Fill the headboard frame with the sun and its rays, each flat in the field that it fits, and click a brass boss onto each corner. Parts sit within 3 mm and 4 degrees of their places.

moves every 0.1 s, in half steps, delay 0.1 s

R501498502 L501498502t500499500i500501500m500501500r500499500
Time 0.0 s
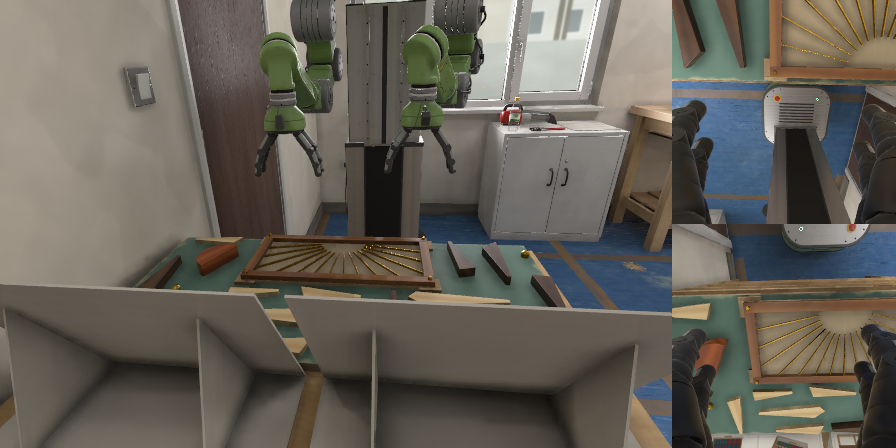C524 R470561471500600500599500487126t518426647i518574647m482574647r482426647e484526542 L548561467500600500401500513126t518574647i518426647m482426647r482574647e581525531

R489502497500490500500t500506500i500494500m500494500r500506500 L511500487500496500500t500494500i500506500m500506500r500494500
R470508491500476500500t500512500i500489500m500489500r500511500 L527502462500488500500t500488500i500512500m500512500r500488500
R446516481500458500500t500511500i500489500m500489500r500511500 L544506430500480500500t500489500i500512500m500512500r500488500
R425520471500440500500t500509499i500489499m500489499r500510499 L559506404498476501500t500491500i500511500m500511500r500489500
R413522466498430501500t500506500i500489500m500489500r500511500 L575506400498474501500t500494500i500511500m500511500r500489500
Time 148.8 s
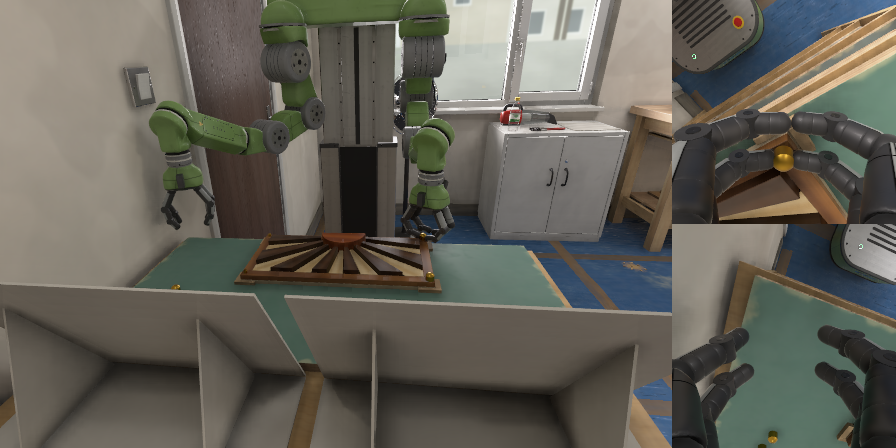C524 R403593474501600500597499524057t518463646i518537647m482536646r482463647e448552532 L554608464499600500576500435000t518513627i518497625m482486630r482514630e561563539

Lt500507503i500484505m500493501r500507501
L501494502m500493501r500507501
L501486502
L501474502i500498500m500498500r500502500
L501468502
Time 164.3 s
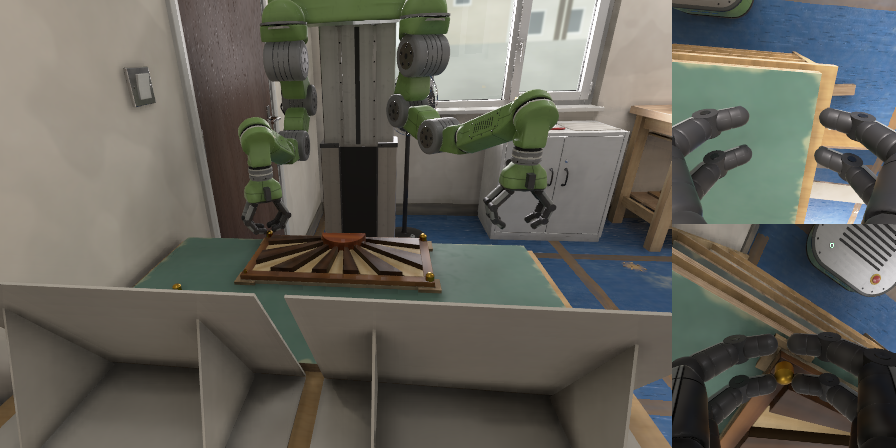C524 R450605478500600498590501543006t518488631i518510631m482514629r482486629e463564551 L602593450500600500600500492054t518535636i518465635m482465635r482535635e571554517

R499514503504500500500m500494499r500506499
Ri500498499
hold
hold
R499506503
R499474503t500498501i500502501m500496500r500504500
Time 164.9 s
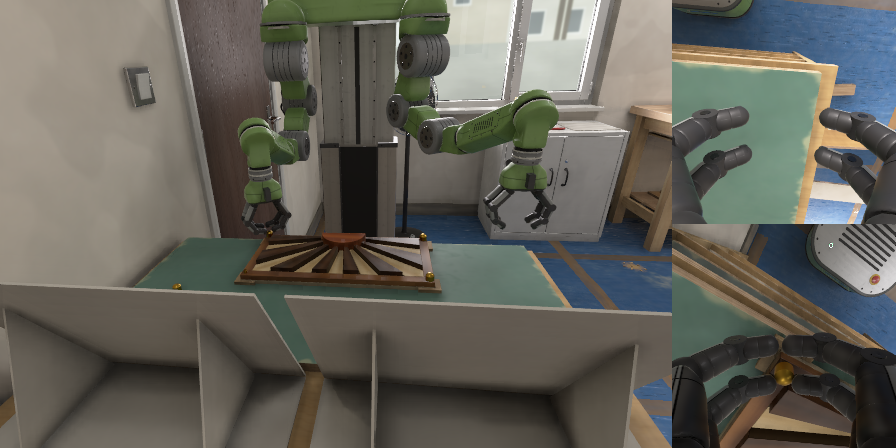C524 R450606478500600499590500543002t518489629i518507628m482514629r482486629e463564551 L602593450500600500600500492054t518535636i518465635m482465635r482535635e571554517

R501442497t500492501i500510502m500504501r500496501
R508440473501494502500t500486502i500518502m500514501r500487501
R518464445500486500500t500486503i500518502m500516502r500485502
R526486410500480500500t500491502m500511501r500489501
R525496388500480500500e492480395
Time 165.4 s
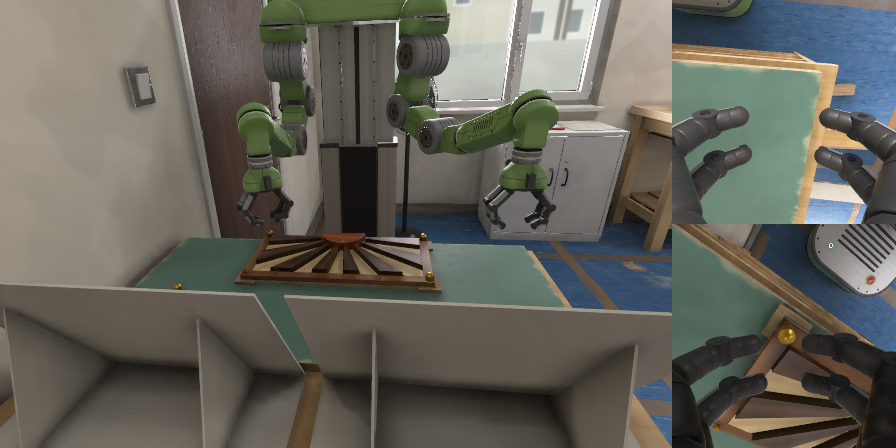C524 R453596470500600500587500549033t518475632i518523630m482524631r482476631e462558545 L602593449500600500600500492054t518535636i518465635m482465635r482535635e571554517

R491498391500490500500e487474398
R446498406497502499500t500500499e478480410
R409498422496508500500e466484421
R391498430496506500500t500500499
R381498433
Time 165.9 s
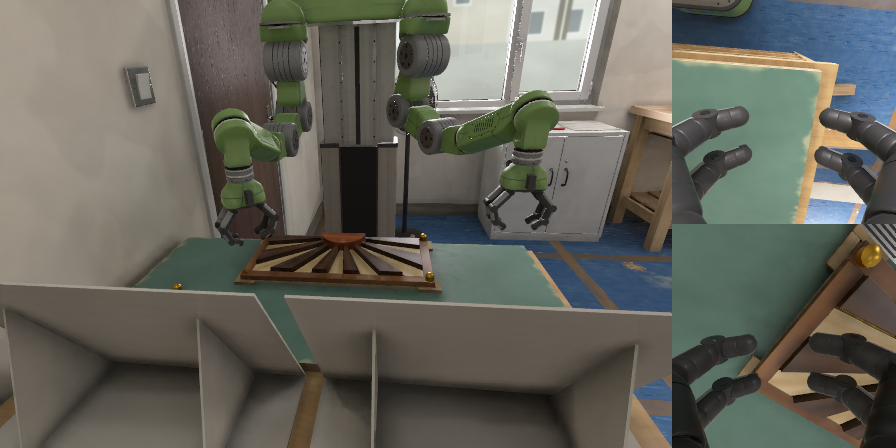C524 R443596445500600502586499552038t518472631i518527631m482527631r482472631e458553520 L602593449500600500600500492054t518535636i518465635m482465635r482535635e571554517

R380498431497498499500
R380498431496492502500
R384500434496486502500
R404510445496484502500
R425524459496488502500
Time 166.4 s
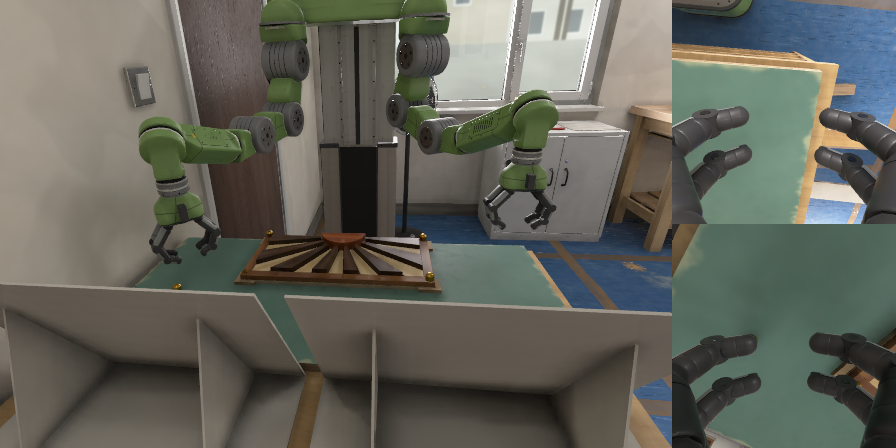C524 R414596427501600502582498557038t518472631i518527631m482527631r482472631e443544500 L602593449500600500600500492054t518535636i518465635m482465635r482535635e571553517

R459550479496492502500
R483568493
R498552501
R499522503
hold
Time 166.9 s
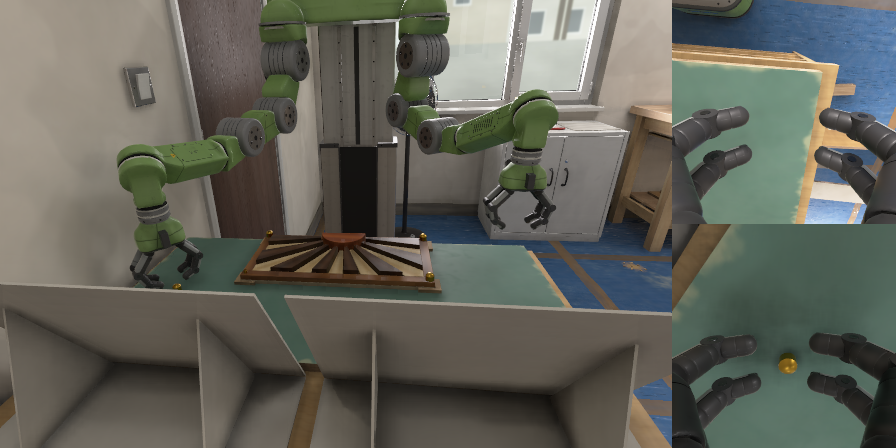C524 R407608423500600501579499561038t518472631i518527631m482527631r482472631e438544493 L602593449500600500600500492054t518535636i518465635m482465635r482535635e571553517

hold
R500500509
R501504513
R501520511
R500532504
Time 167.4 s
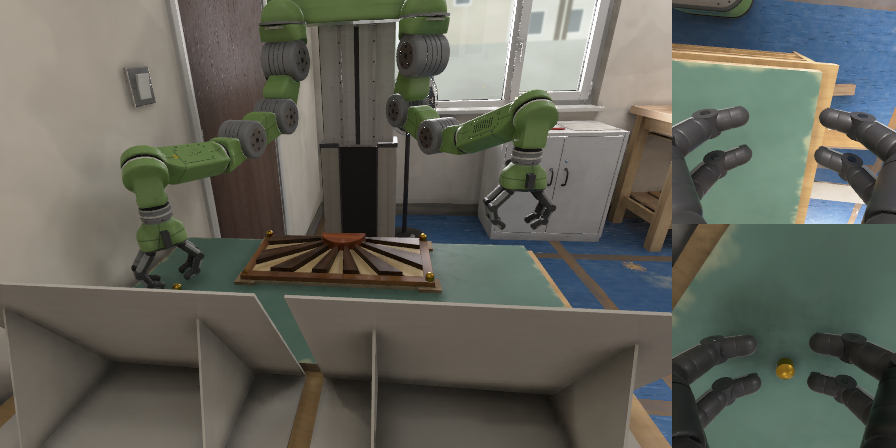C524 R407609424500600500579500561038t518472631i518527631m482527631r482472631e438546495 L602593449500600500600500492054t518535636i518465635m482465635r482535635e571553517

R501526502
hold
hold
hold
Rt500506500i500494500m500494500r500506500
R501502502t500512500i500489500m500489500r500511500
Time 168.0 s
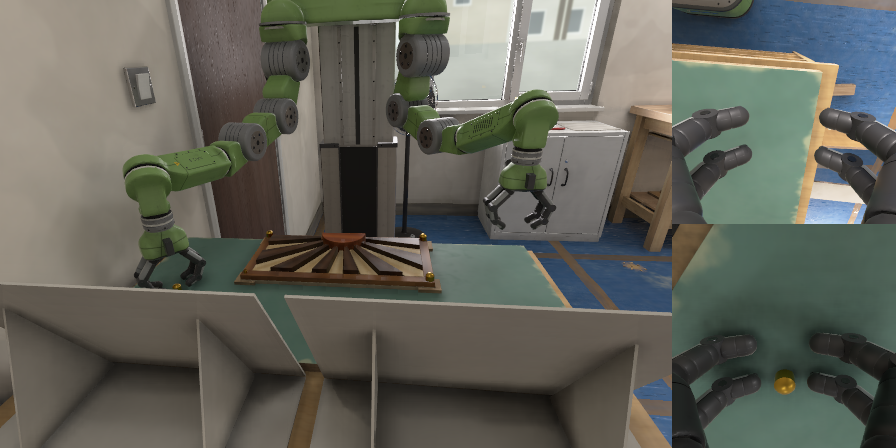C524 R407613424500600500579500561038t518473631i518527631m482527631r482472631e438548495 L602593449500600500600500492054t518535636i518465635m482465635r482535635e571553517

Ri500488500m500488500r500512500
Rt500508500i500488500m500488500r500512500
R499500503t500505500i500495500m500495500r500505500
Rt500505500i500495500m500500499r500501500
Rt500495499i500497498m500495498r500505498
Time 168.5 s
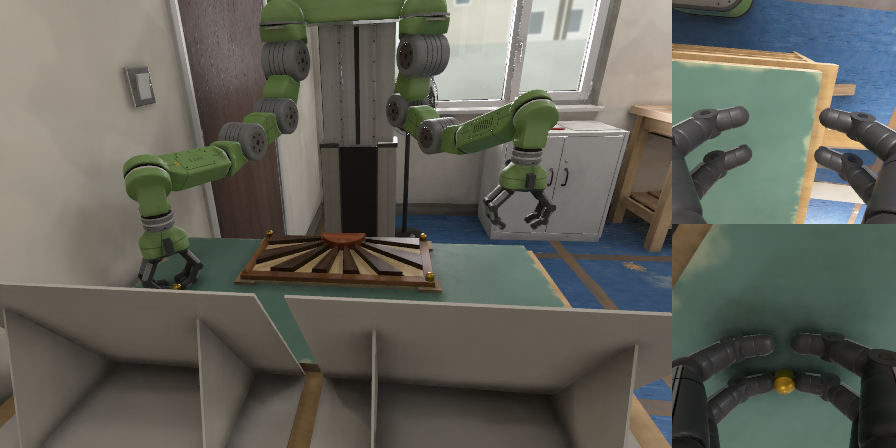C524 R407613424500600500579500561010t518486631i518513631m482515631r482484631e438548495 L602593449500600500600500492054t518535636i518465635m482465635r482535635e571553517

Rt500497497i500493495m500490495r500509495
Rt500500496i500490493m500486493r500513493
R502494504i500492495
R502460504i500496498
R504426503498498501500i500499500m500489494
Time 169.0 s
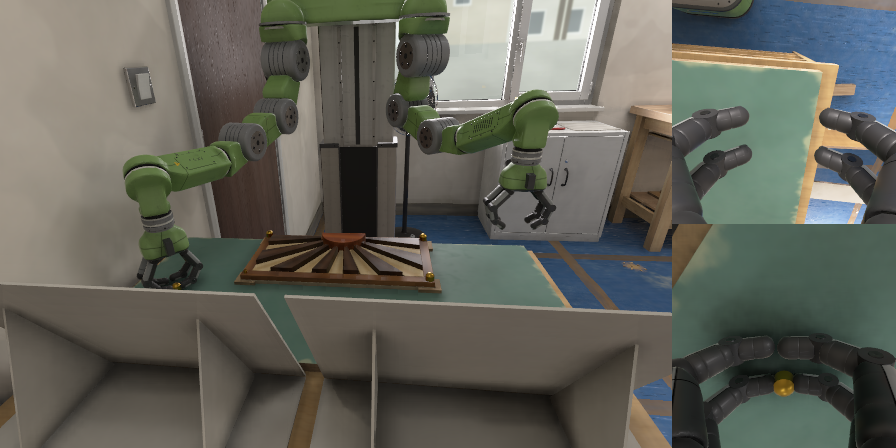C524 R407613425500600501579500561000t518486627i518503624m482513630r482486630e438548495 L602593449500600500600500492054t518535636i518465635m482465635r482535635e571553517

R513426502498482501500i500500501
R530452504500462500500
R547478506502440499500
R558492507502426499500
R563498507502416499500
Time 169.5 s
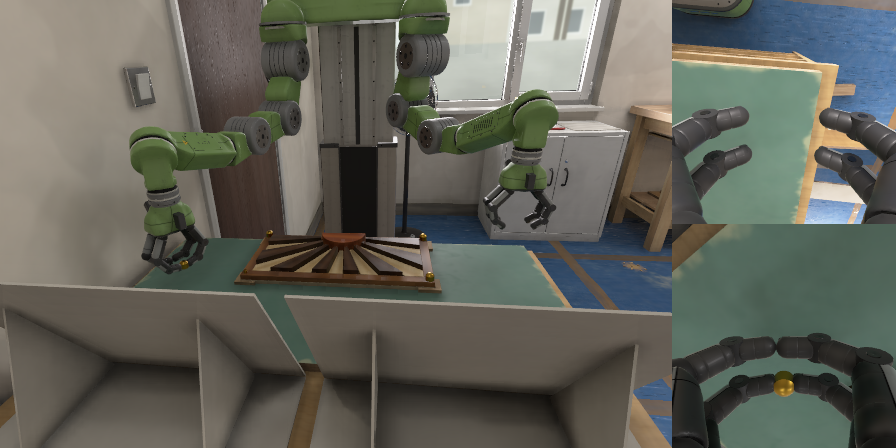C524 R414600425500600500557500582000t518487627i518503625m482513630r482486630e441544497 L602593449500600500600500492054t518535636i518465635m482465635r482535635e571553517

R564498508500414500500
R564498508500414500500
R567500509500414500500
R564500508502412499500
R561500508502414499500
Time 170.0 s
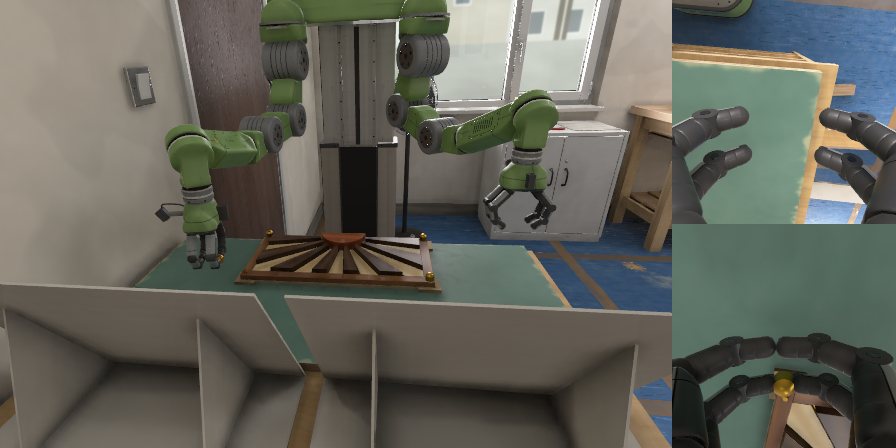C524 R430600427499600500484500599000t518487627i518503625m482513630r482486630e449545501 L602593449500600500600500492054t518535636i518465635m482465635r482535635e571553517

R551506506499428498500
R540514506499444498500
R521512505500468500500
R508504502
hold
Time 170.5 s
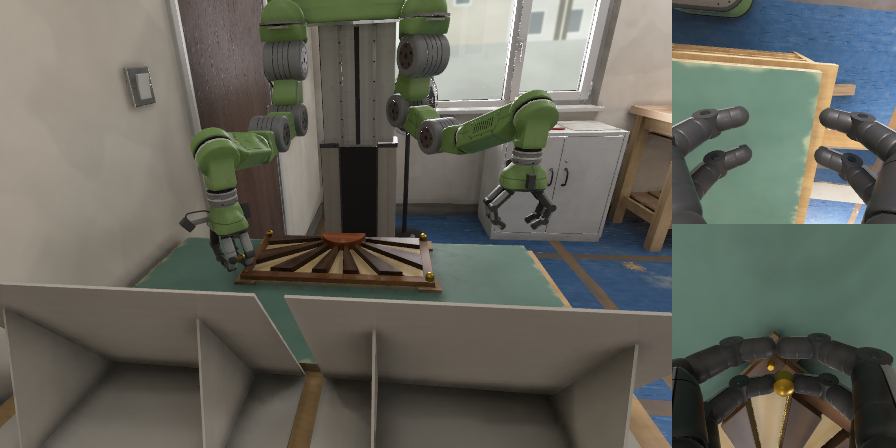C524 R440602428499600500439500579000t518487627i518503625m482513630r482486630e454545504 L602593449500600500600500492054t518535636i518465635m482465635r482535635e571553517

hold
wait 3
R504510495
R509520488
R509518488
R507510492
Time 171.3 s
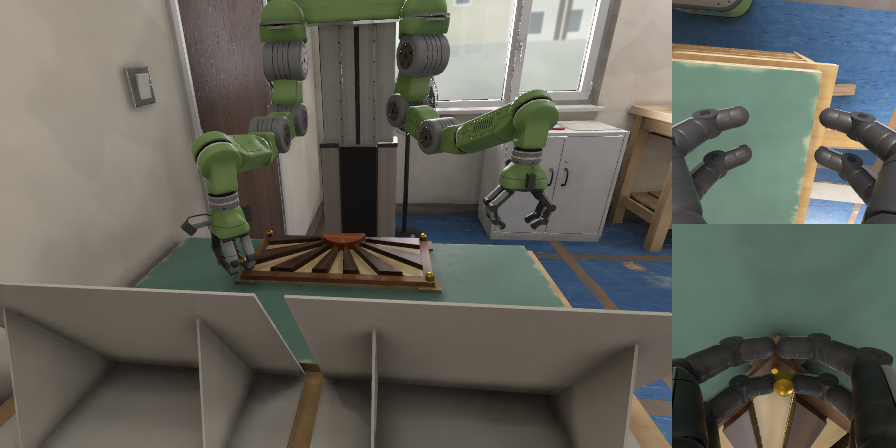C524 R441605427500600500439500579000t518487627i518503625m482513630r482486630e455546503 L602593449500600500600500492054t518535636i518465635m482465635r482535635e571553517

R504504498499500498500
hold
hold
hold
hold
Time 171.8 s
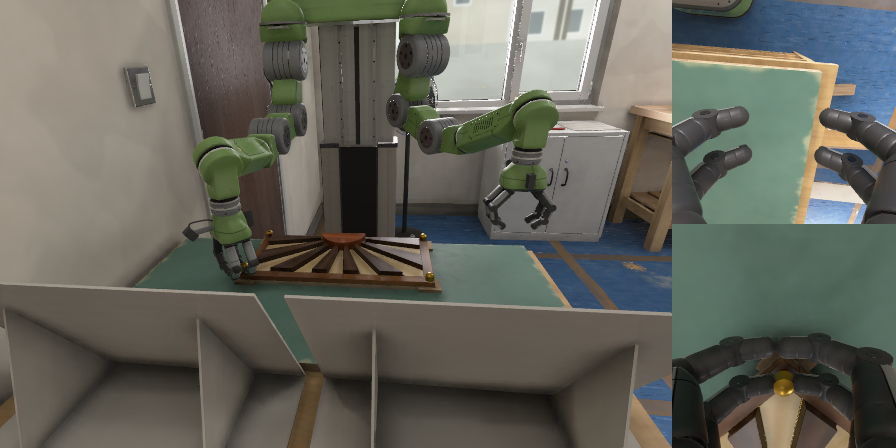C524 R442606425500600500439500579000t518487627i518503625m482513630r482486630e455546502 L602593449500600500600500492054t518535636i518465635m482465635r482535635e571553517

R498500501
R498502501
R499504503
R501504502
R501504502
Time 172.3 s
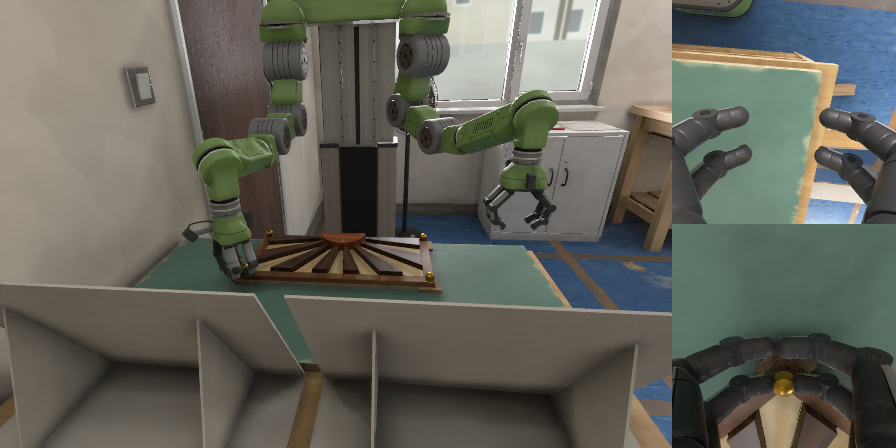C524 R442607425500600500439500579000t518487627i518503625m482513630r482486630e455546502 L602593449500600500600500492054t518535636i518465635m482465635r482535635e571553517

R499504503
hold
hold
hold
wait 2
R501500502t500499501i500502501m500491495r500510495
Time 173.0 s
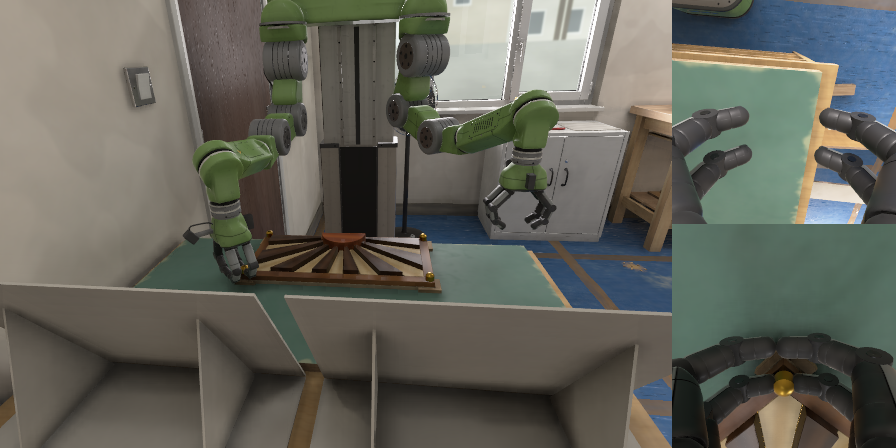C524 R442608425500600500439500579000t518487627i518503625m482513630r482486630e455547502 L602593449500600500600500492054t518535636i518465635m482465635r482535635e571553517

Rt500496502i500509503m500498498r500503498
Rt500493504i500516505m500505501r500495501
Rt500493503i500516504m500507501r500493501
R499494503i500511503m500507501r500493501
R499486503
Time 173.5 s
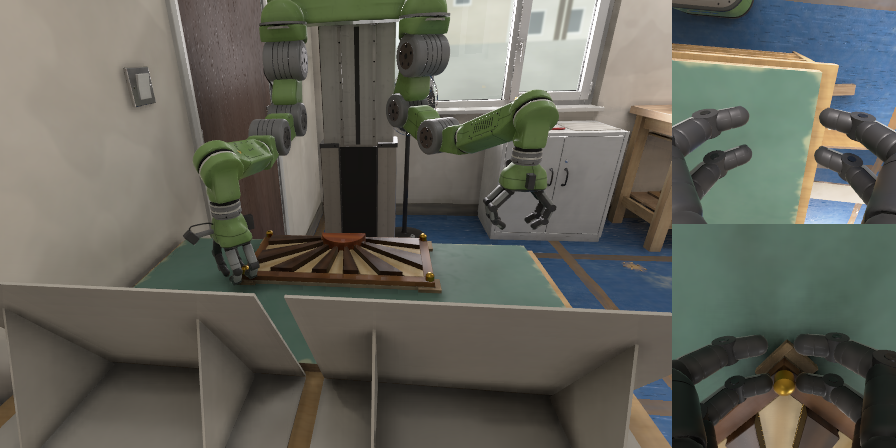C524 R442608425500600500439500579021t518480630i518517630m482518630r482481630e455547502 L602593449500600500600500492054t518535636i518465635m482465635r482535635e571553517

R499474503m500502500r500499500
R502466504
R502474504
hold
hold
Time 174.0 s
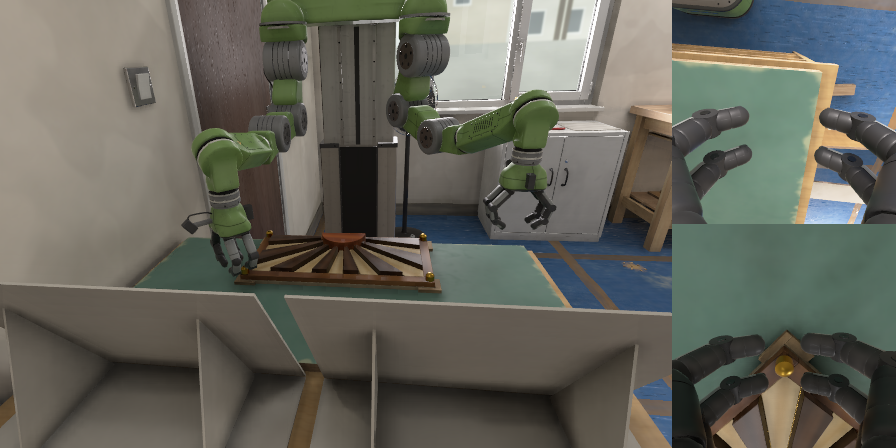C524 R443602425500600500439500579026t518479630i518521631m482521631r482479631e455545502 L602593449500600500600500492054t518535636i518465635m482465635r482535635e571553517

hold
R498500501t500506500i500495500m500495500r500505500
R498502501
R499504503i500495500m500495500r500505500
R499506503t500503500i500495500m500495500r500505500
R499512503i500495500m500495500r500505500
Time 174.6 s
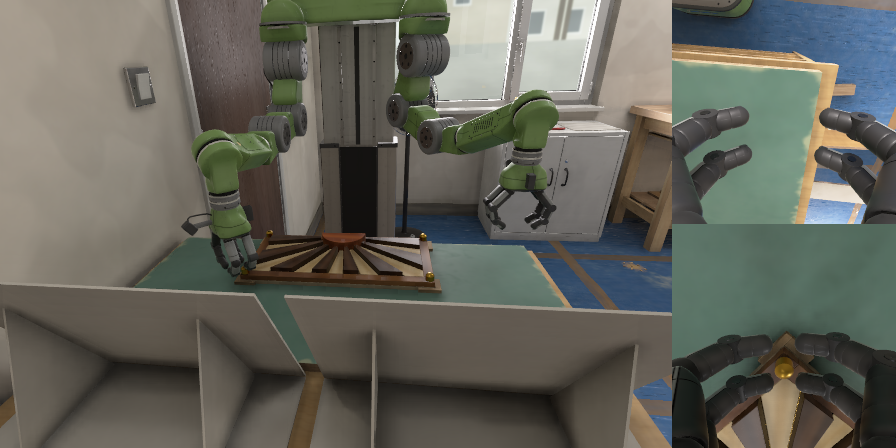C524 R442603425500600500439500579015t518484631i518516631m482516631r482484631e455545502 L602593449500600500600500492054t518535636i518465635m482465635r482535635e571553517

R501516502t500502500i500495500m500495500r500505500
R501518502t500503500m500496500r500504500
R499518503t500504500m500499500r500501500
R499518503t500500499i500498499m500498499r500502499
R499518503t500501498i500495497m500494498r500506498
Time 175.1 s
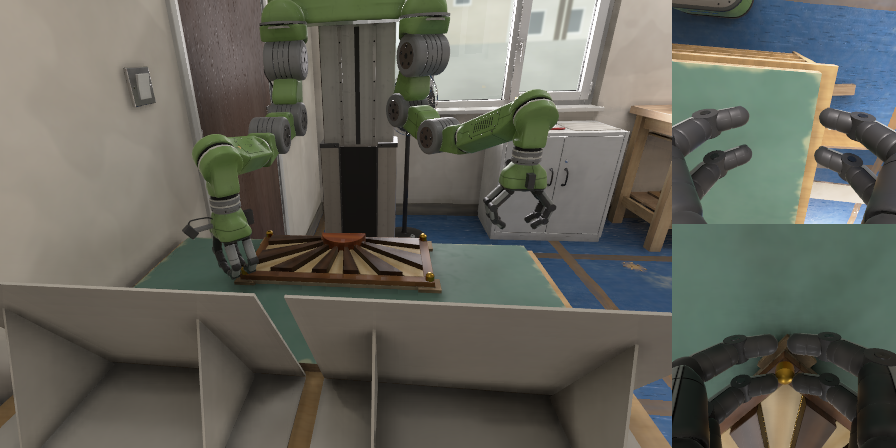C524 R442605425501600499439501579006t518489631i518510631m482514630r482487630e455546501 L602593450500600500600500492054t518535636i518465635m482465635r482535635e571553517

hold
hold
hold
R497476504t500499501i500501501m500495500r500504500
R495440507501504502500t500491503i500510504m500503503r500496503
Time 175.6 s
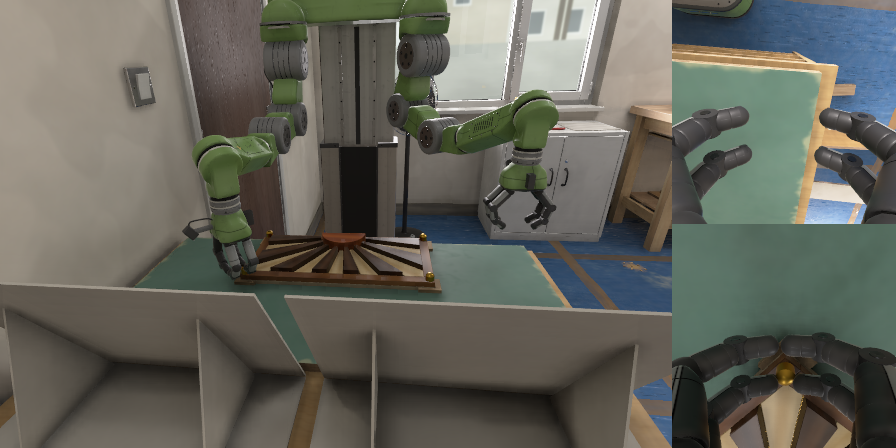C524 R443605425501600500439501579001t518489629i518506628m482514629r482487629e455546501 L602593450500600500600500492054t518535636i518465635m482465635r482535635e571554517

R483418523499520503500t500481505i500523506m500518505r500482505
R467428548500540500500t500478505i500527506m500524506r500476506
R446456573500562500500i500521504r500481504
R430482589502578499500
R423498597502584499500r500496500
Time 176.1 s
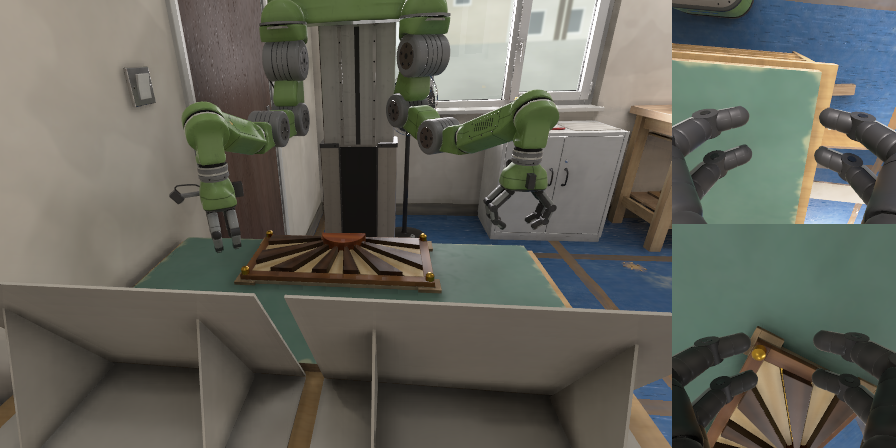C524 R434591435500600499468501595051t518466635i518533635m482533635r482467635e453542508 L602593449500600500600500492054t518535636i518465635m482465635r482535635e571553517

R423500597502588499500
R423500597503588501500
R423498597503588501500
R424488599502586499500
R428480597502582499500
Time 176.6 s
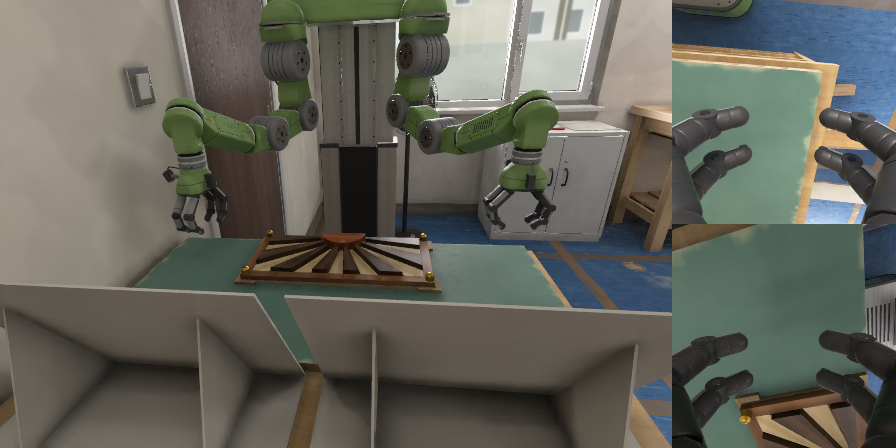C524 R415591459500600499542501591055t518465635i518535636m482535636r482465635e450548524 L602593449500600500600500492054t518535636i518465635m482465635r482535635e571553517

R438474582503568501500
R451476561503552501500
R471484534503530501500
hold
hold
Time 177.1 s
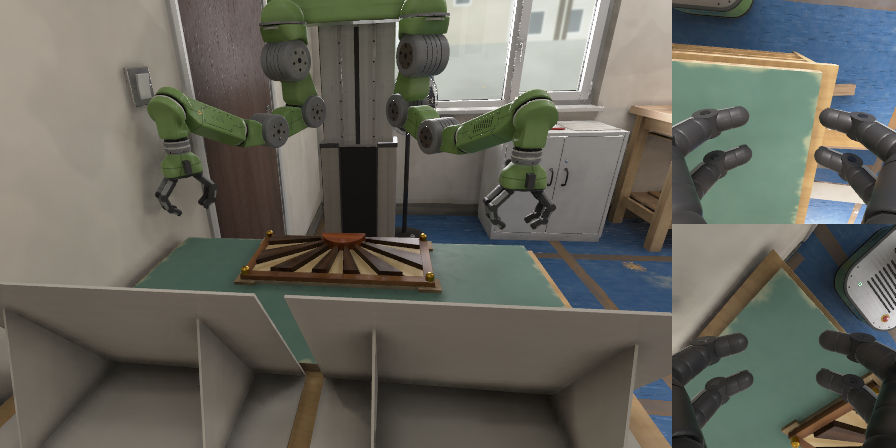C524 R403586475500600499578500563055t518465635i518535636m482535636r482465635e448548532 L602593449500600500600500492054t518535636i518465635m482465635r482535635e571553517

hold
hold
hold
hold
hold
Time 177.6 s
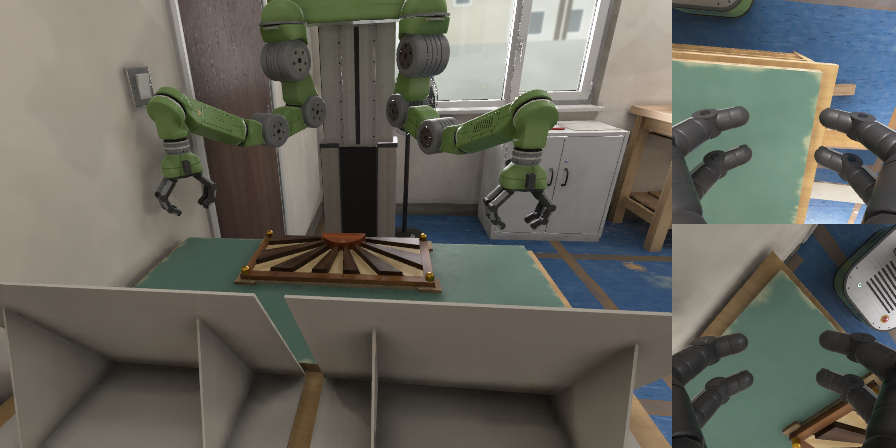C524 R403586475500600500578500563055t518465635i518535636m482535636r482465635e448547532 L602593449500600500600500492054t518535636i518465635m482465635r482535635e571553517

hold
hold
hold
hold
hold
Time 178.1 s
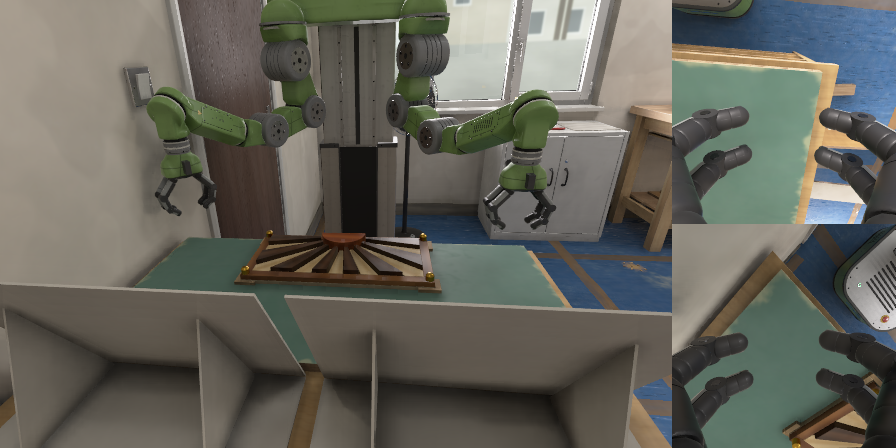C524 R403586474500600500578500563055t518465635i518535636m482535636r482465635e448547532 L602593449500600500600500492054t518535636i518465635m482465635r482535635e571553517

done
